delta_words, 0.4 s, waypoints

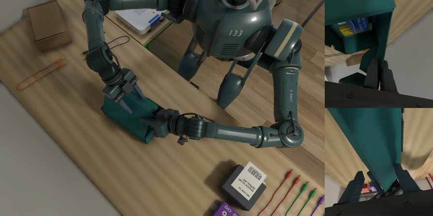R -113 755 320, 41 86 -31, 60 0 80, 60. L -82 790 271, -82 47 31, -54 -47 -70, 7. Base. Camera 1725, -2 93 37, 100 2 0

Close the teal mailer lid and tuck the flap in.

R right 12 down 36 away 16 tipnear 2 tipleft 1 close 1 L right 14 down 17 away 19 tipnear 13 tipleft 10 close 7 B500500500
